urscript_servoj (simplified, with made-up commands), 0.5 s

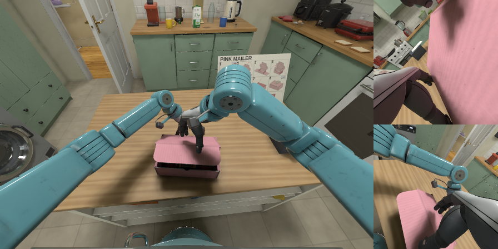R joints 64 20 -55 120 56 -101 53, 389 -12 1019, -27 4 -96, 84 50 -22, 76, tips 15 1 125, 21 91 126, 4 92 125. L joints 62 6 -56 56 77 -71 -60, 528 -10 858, 0 0 -100, 7 100 0, 96, tips 15 12 123, 21 -106 124, 4 -106 125. Torso joints 324. Base. Head 0 49. Camera 141 0 1377, 66 0 -75, 0 -100 0
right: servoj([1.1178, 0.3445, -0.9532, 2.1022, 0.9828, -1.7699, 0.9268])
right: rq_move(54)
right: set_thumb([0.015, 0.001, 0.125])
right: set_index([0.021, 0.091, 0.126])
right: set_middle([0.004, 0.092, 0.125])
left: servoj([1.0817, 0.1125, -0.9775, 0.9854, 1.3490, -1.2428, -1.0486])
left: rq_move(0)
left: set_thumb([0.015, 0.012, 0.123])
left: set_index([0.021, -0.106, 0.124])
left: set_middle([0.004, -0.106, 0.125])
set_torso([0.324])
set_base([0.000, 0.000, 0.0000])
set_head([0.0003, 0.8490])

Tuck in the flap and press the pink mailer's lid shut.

right: servoj([1.0945, 0.3577, -0.9670, 2.1182, 0.9492, -1.7470, 0.9269])
right: rq_move(48)
right: set_thumb([0.015, 0.000, 0.125])
right: set_index([0.021, 0.093, 0.125])
right: set_middle([0.004, 0.093, 0.125])
left: servoj([1.0790, 0.1147, -0.9789, 0.9906, 1.3472, -1.2419, -1.0473])
left: set_index([0.021, -0.105, 0.124])
set_base([0.000, 0.000, -0.0001])
